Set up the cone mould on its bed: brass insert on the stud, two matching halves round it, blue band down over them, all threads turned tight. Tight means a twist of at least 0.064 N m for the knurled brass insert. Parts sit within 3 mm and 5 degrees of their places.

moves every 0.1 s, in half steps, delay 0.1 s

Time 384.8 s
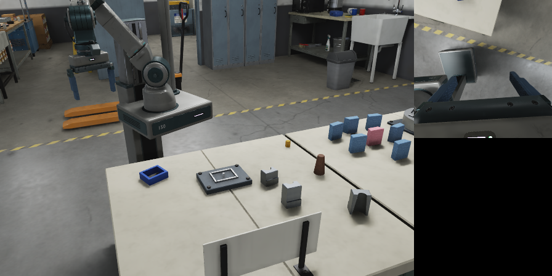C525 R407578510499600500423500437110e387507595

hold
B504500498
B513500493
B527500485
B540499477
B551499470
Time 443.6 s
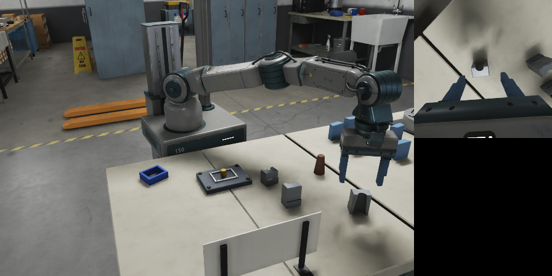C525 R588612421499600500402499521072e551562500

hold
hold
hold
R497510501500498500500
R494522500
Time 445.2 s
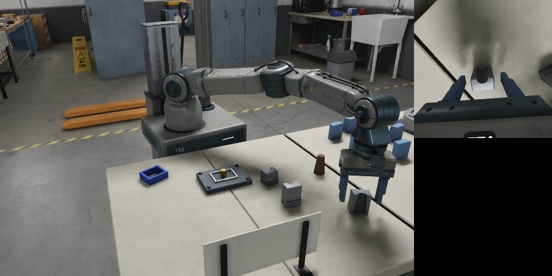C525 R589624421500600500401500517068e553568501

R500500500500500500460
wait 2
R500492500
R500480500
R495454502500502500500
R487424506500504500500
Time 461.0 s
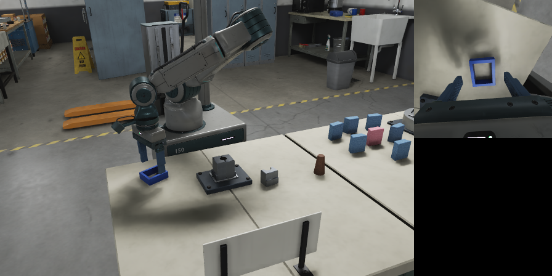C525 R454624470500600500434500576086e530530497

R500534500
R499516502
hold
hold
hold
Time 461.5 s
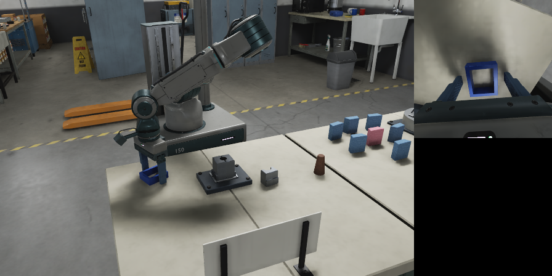C525 R454632470500600501435500576086e530534493

R500500500499500502460
R500500500499500502460
R500500500500500500460
R500500500500500500490
R500494500500500500490
R500482500500500500490
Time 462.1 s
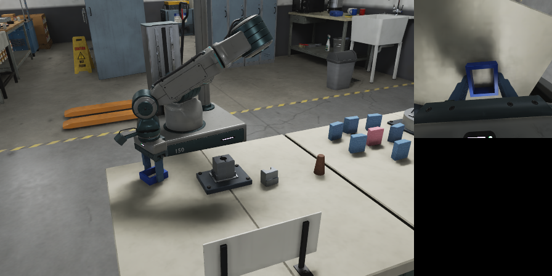C525 R454632470500600500435500576056e530534493

R501460498
R504436499500502500500e509476533
R518416498500508500500e523476549
R534404495500514500500e535480562
R557410491500518500500e545492570
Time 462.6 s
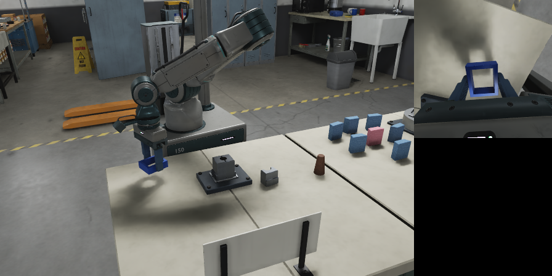C525 R456620470500600500436500577056e533530500

R579430488500520500500e557510572
R601456486500522500500e563528572
R617480483501524498500e568542571
R626496482501526498500e564550570
R628506483500526500500e558552570
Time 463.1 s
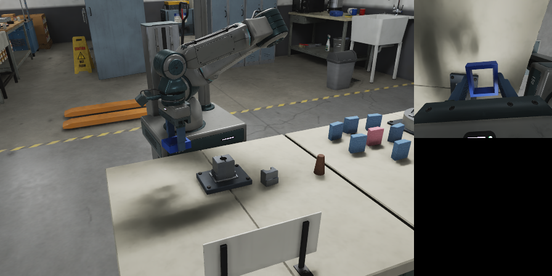C525 R477604466500600500452500588056e548533518

R619514484500520500500e546548560
R599522485501514498500e535542545
R572524488499508497500
R545520493
R522512497
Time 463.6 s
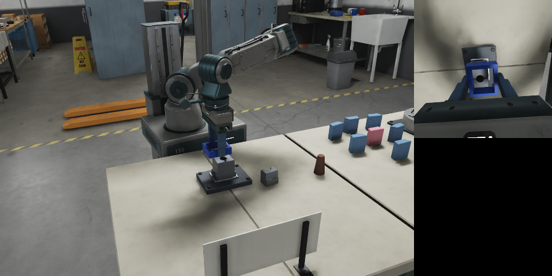C525 R504608462499600500466500594056e559545532

R507506498500502500500
hold
hold
hold
R498500499
R498506499
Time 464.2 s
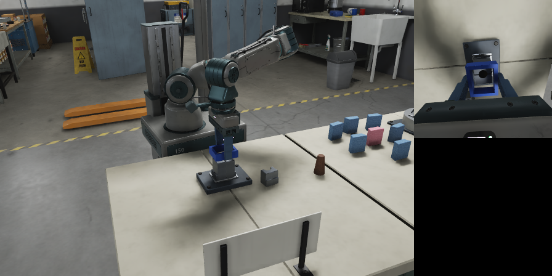C525 R508610462500600500467500595056e559546533

R500510500
R500510500
R500508500500498500500
R498510499
R498510499
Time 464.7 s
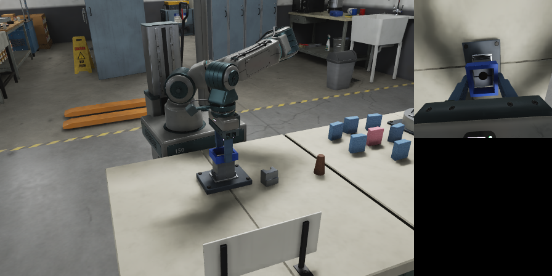C525 R508612462500600500467500594056e560547533

R500510500
R500510500
R500510500
R499508502
R499508502e503510497
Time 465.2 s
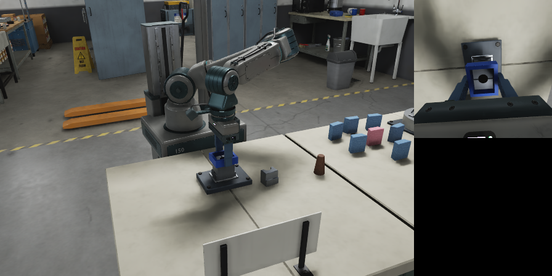C525 R507615462500600500467500594056e560548532

R500510500
R500510500
R500510500
R500508500
R500510500
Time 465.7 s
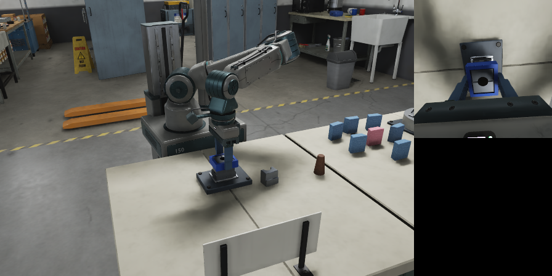C525 R507618462500600500467500594056e561550532

R498510499
R498510499
R500508500
R502508501
R502508501
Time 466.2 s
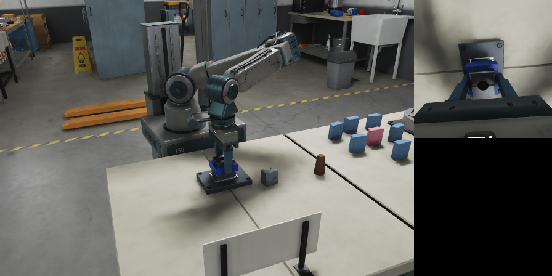C525 R507621462500600500467500594056e561551531

R500510500
R497510501
R497508501
R500498500
hold
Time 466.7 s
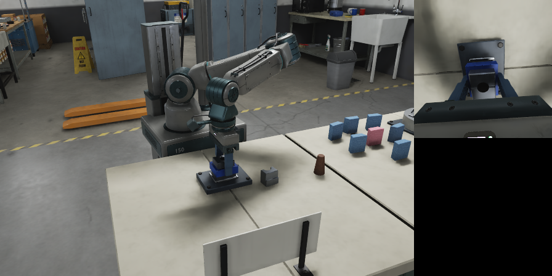C525 R508623462500600500467500594056e561552531

hold
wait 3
R498500499500500500525
hold
hold
hold
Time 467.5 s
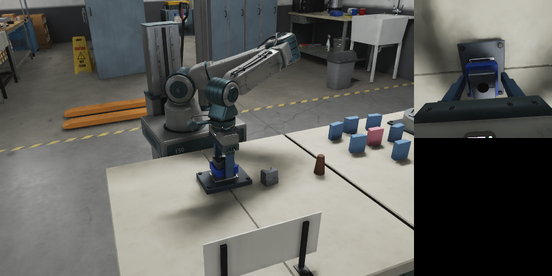C525 R507623462500600500467500594081e561552531

R499498502
R499486502
R500470500
R500444500
R499422504e490468516
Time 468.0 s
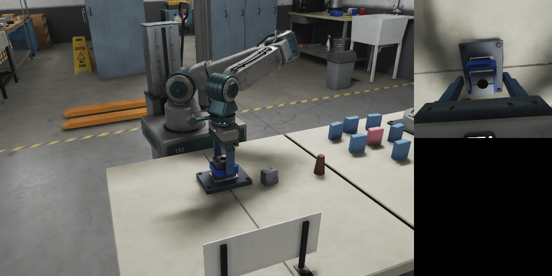C525 R507619462500600500467500594081e561550532

R495414515e489464524
R492420523e489466526
R492442523
R492464516
hold
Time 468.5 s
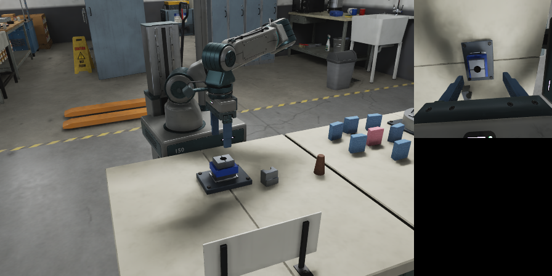C525 R506600466500600500467500594081e558541537

hold
hold
R500500500
hold
hold
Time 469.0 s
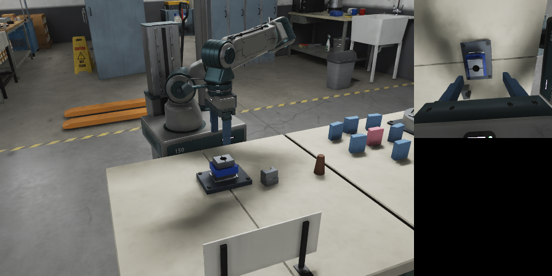C525 R506599467500600500467500594081e557540538

hold
hold
hold
hold
hold
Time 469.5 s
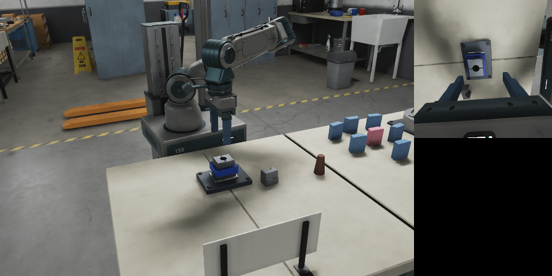C525 R506599467500600500467500594081e557540538

done
